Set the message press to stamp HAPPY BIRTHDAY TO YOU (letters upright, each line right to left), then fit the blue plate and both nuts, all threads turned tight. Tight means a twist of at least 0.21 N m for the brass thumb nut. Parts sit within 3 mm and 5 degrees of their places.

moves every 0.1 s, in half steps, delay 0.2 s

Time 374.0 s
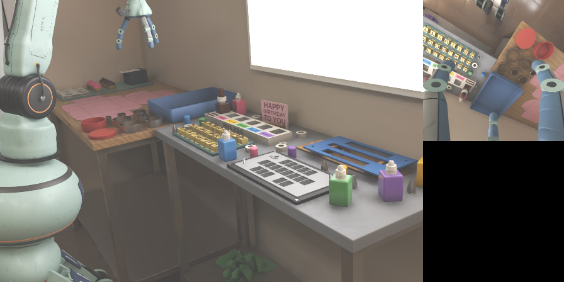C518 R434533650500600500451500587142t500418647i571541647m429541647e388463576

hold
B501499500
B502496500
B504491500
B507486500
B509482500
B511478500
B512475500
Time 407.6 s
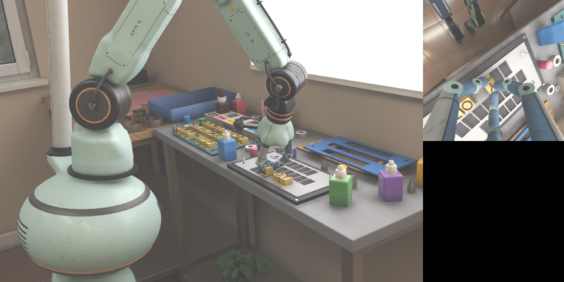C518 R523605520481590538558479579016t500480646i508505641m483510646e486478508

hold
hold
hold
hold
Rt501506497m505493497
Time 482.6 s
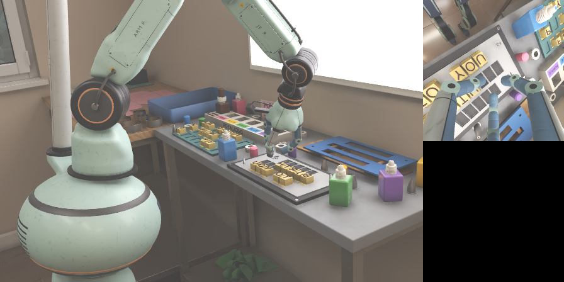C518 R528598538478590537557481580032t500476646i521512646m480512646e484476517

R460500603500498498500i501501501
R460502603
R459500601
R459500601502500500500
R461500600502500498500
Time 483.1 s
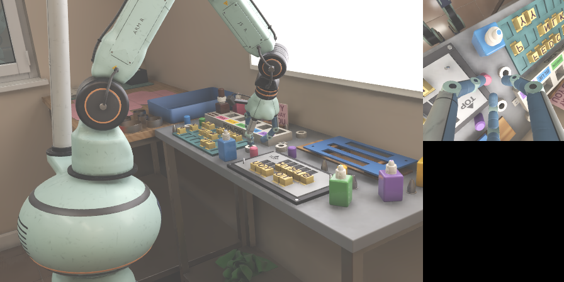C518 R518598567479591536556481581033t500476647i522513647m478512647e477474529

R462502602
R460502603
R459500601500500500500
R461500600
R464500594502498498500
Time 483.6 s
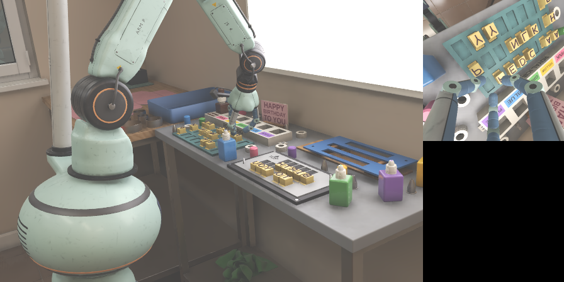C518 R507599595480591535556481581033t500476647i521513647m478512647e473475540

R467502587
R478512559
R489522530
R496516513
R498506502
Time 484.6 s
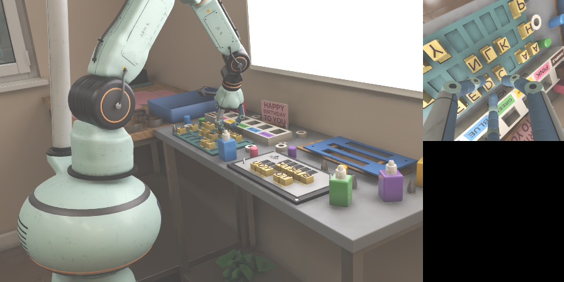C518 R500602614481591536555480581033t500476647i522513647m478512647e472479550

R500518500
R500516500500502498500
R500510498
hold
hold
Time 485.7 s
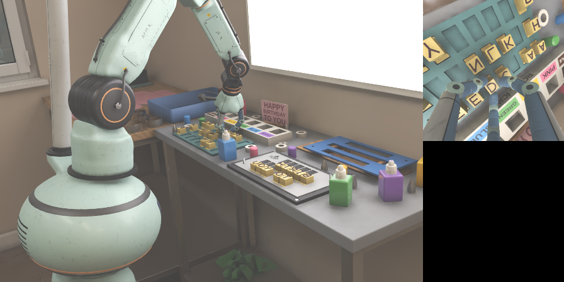C518 R500606614482592536555479581025t500480648i517510647m481511648e473481551

R500498502
R500484500t500510496i494496497m511490494
R502466498m510489495
R507456482
R514456463498500500500
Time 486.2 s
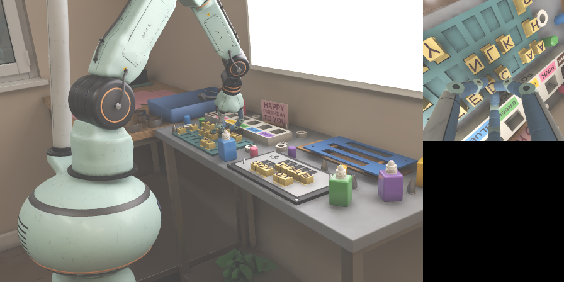C518 R500604614482592536555479581016t500481646i508505642m484513646e472479550

R524472439i498499499m509487494
R530492419496500503500
R534500408
R536500406496500501500i498500499m508487494
R536502404
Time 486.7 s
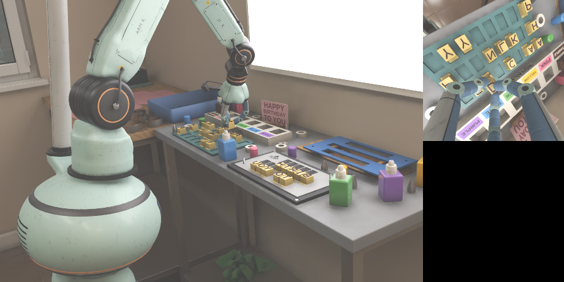C518 R505596599481592534556481581015t500481647i507504642m484512647e471474540

R536502406494498501500
R536500408
R536502406496500499500m508486494
R536502406496500499500
R536502406494500501500
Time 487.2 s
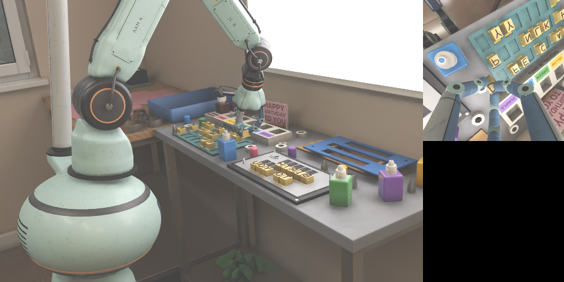C518 R515596573481593532555484582015t500481647i507505642m484512647e474472530

R536502406494500501500
R536502408
R534500408496500501500
R533502411494500501500
R527510426
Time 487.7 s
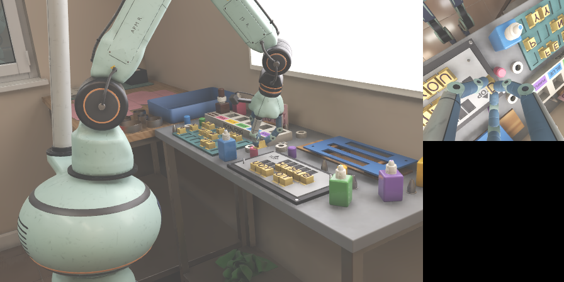C518 R524597547480594529556486582015t500481647i507505642m483511647e479473521

R523516445
R513524471
R504530489
R500520500
R500506500498500500500
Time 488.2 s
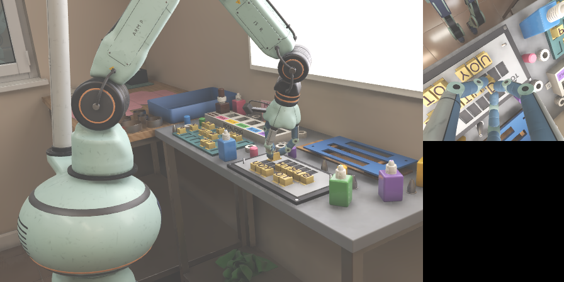C518 R530601531480594527556488582015t500481647i507505642m483511647e485477517

R500500500
hold
hold
hold
R502504498498502500500
R502508498496502503500
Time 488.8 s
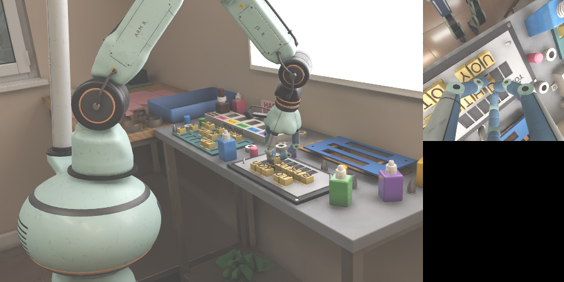C518 R530603531480594526556489582015t500481647i507505642m483511647e485478517

R504508499
hold
R498502498503500493500
R496502499506500489500
R496502501504500491500
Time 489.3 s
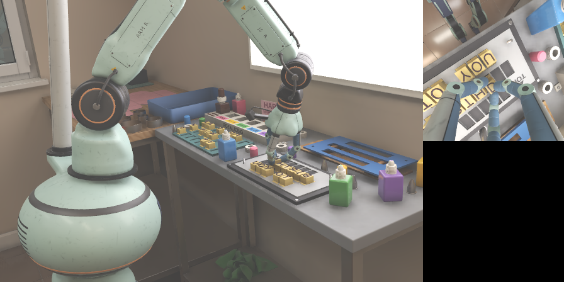C518 R530604531480595526556489582015t500481647i507505642m483511647e486478517

R496500503504500497500
R500502500509500503500
R503504495513500506500
R503504493516500509500
R503504493514500508500t500510496i501500501
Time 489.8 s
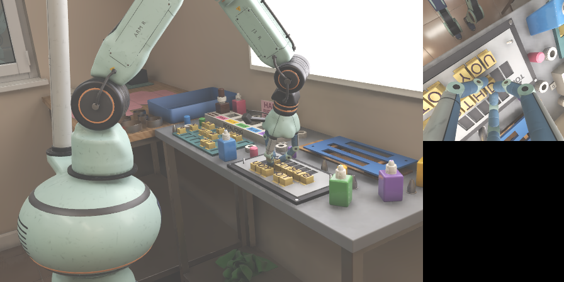C518 R530605531482593533556482581015t500481647i506504641m483511647e486478515

R503504495509500504500
hold
hold
Rt500508497m507492496
Rt500503499m502497499
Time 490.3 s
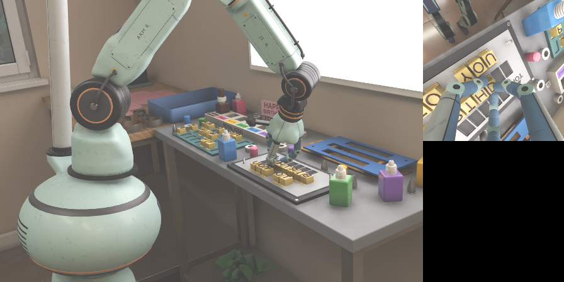C518 R530605530479589539557479579015t500480647i506504642m483511647e490481513

Rt500499500i501501500m499500500
Rt500497500i503502500m497501500
Rt500495500i505503500m496502500
Rt500493499i511506503m494503499
Rt500495499i512506504m496502499
Rt500498500i510505504m498500500
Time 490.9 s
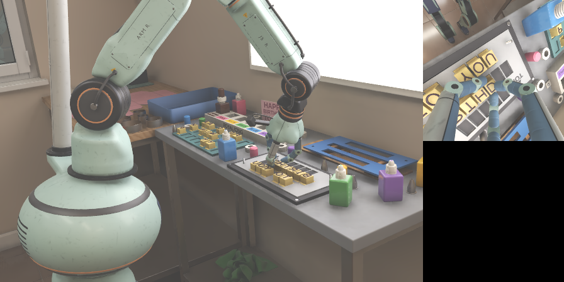C518 R530605530479589539557479580024t500476647i510507642m480513647e490481513

Rt500499500i506503502
Ri504502501
hold
R500500502
Rt500498501
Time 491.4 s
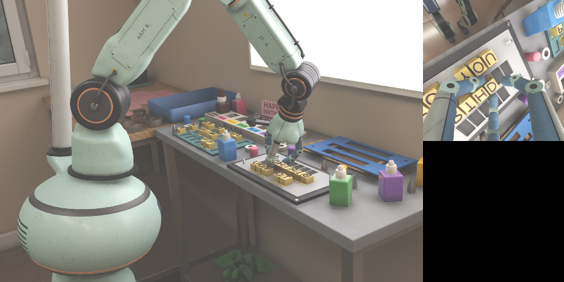C518 R530605530479589539557479580036t500474646i522513646m477513647e490481513

R502498502t500499501
R502494500
R500480502
R496466509t500501499m501500499
R484468535t500505498i496498499m505497498
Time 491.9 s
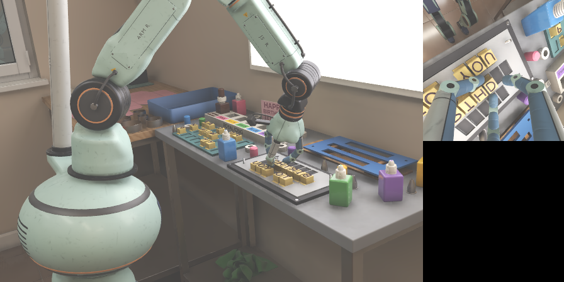C518 R530604530479589539557479580037t500473647i523513646m477513647e488480513

R473478566t500502500i499499500m502499500
R465490588t500502499i497498499m503498499
R459498597498498500500t500505499i494496498m507496498
R459500599t500501500i499499500m501499500
R459500597500500498500t500503500i496498499m504498499
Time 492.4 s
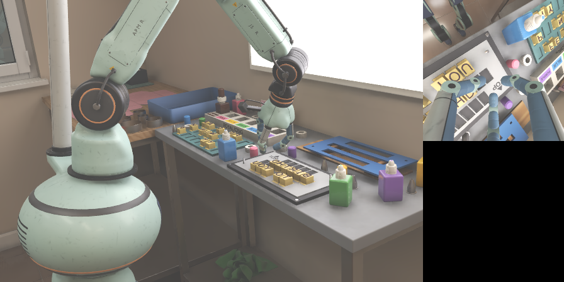C518 R524598546479590539557479580030t500476646i520512646m480511646e481475521

R459500599t500497502i504502502m496503502
R459500599t500497501
R459502599
R459500597500500500500
R459500599
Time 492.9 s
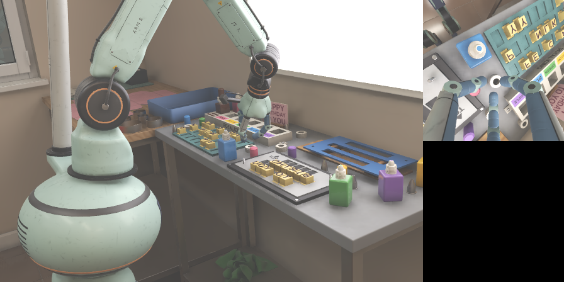C518 R513598573479590537556480580031t500476647i520512646m480512646e475473532

R459500599500500498500
R459500599
R459500599
R461502598
R461502598
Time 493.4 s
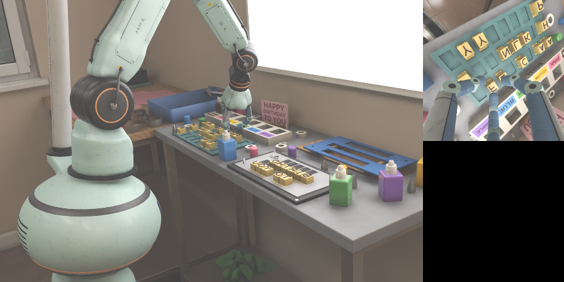C518 R502599600480591536556480581032t500475647i521512647m479512647e471475543

R459500597500500498500
R459500597
R462500592
R468504581
R477512555
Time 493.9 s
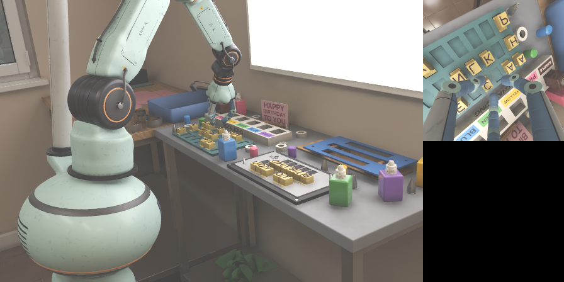C518 R491599628481592535555480581033t500475647i521512647m479512647e467480556

R487520529
R496516511
hold
hold
hold
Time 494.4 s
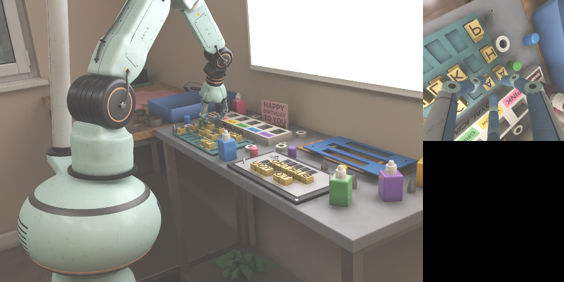C518 R487602638481591536556480581033t500475647i521512647m479512647e467484562

R500508498
R500516498
R500518500
R500516500498500500500
hold
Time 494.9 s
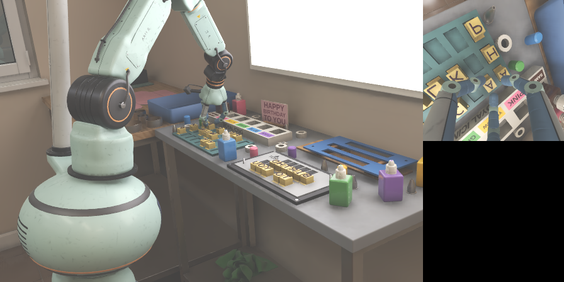C518 R487605638481591536556480581033t500475647i521512647m479512647e468485563

hold
hold
Rt500505500i495498500m504497500
hold
Rt500505500i495497500m505497500
Rt500502499i498499499m503498499
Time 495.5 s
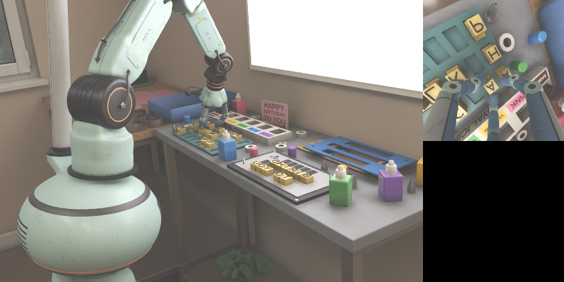C518 R487606638481592535556480581027t500478647i518511647m481511647e468486563

Rt500505497i495497497m507495496
Rt500508496i492495495m510492494
R500490500i492495495m510492494
R500472500t500509497
R504460487i497498499m508491496
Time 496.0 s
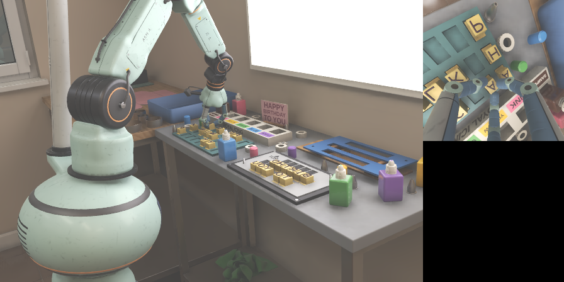C518 R487605638481592535556481581018t500480646i510506642m485512646e468486563

R512456467m506490496
R524464441m506489496
R534484417498500500500
R540498405496500501500
R541502401
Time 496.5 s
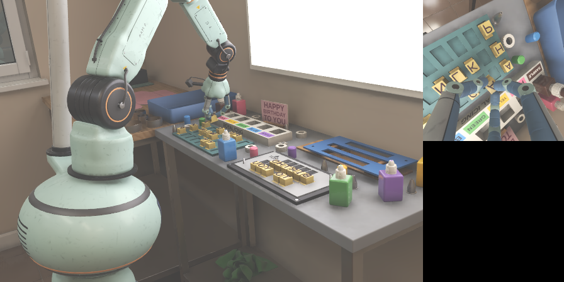C518 R492596626481592535556480581016t500480646i507504642m485512646e467478553

R541502399496500501500m506488495
R541500399
R541500401496500501500
R541502401494500501500
R541502401
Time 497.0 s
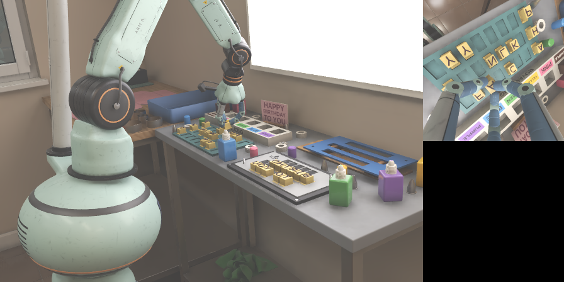C518 R503596598481592533556483581015t500480646i507504642m484511646e470473541

R541500401496500499500
R543502399496500499500
R543502401
R541502403494500501500
R541502401
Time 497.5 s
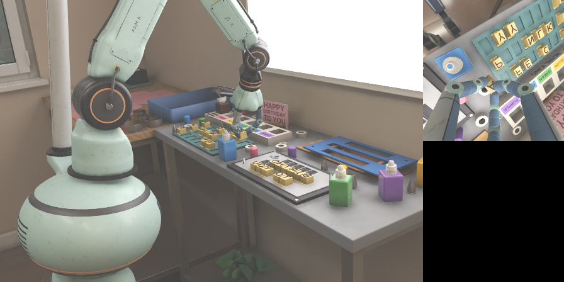C518 R513597571481593531556485581015t500480646i507504642m484511646e473472531

R541502401496500499500
R541500401496500499500m506488496
R539504410
R531510425496500501500
R522520451
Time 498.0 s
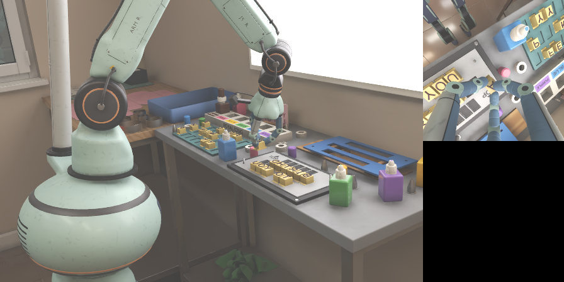C518 R524597544480594529556487582016t500480646i507504642m483511647e478473521

R512532476
R505528493
R500514500498500498500
hold
hold
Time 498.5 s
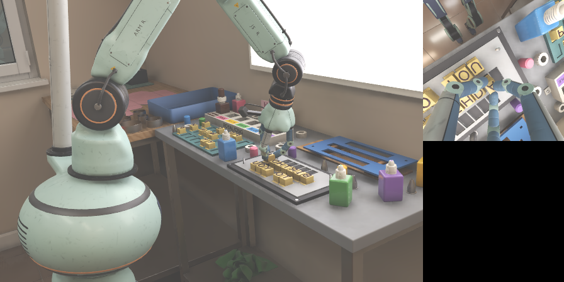C518 R527603537480594527556488582016t500480646i507504642m483510647e483476519

hold
R502504498498498500500
R502508498496496501500
R502508500
R502504502500498500500
